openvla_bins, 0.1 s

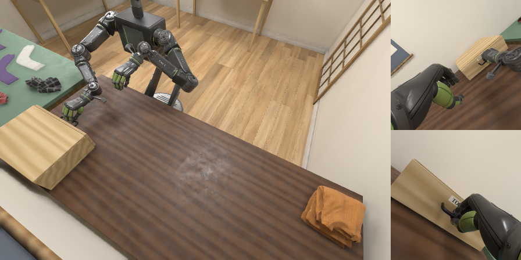R -698 -53 983, -41 88 24, -29 13 -95, 0, tips 15 41 123, 21 50 124, 3 49 124, -12 54 121, -28 52 109. L -394 -236 923, -31 77 56, 56 -32 76, 34, tips 15 -22 124, 21 -71 125, 4 -72 125, -12 -71 121, -27 -74 109. Base. Camera 886, 5 -56 -83

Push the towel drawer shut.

128 128 127 128 128 128 1 128 128 128 128 128 128 128 128 128 128 128 128 128 128 128 128 128 128 128 128 128 91 128 128 128 128 128 128 128 128 128 128 128 128 128 128 128 128 128 128
